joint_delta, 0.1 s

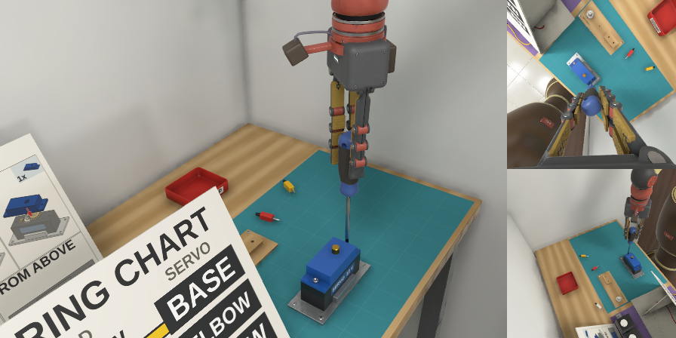R joints 2 1 34 107 0 38 133, 485 -15 219, -1 0 -100, 70 -71 -1, 32. Torso joints 269. Camera 238 565 613, 49 -68 -55, -83 -56 -5

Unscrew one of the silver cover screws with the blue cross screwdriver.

R497499503502496492275491
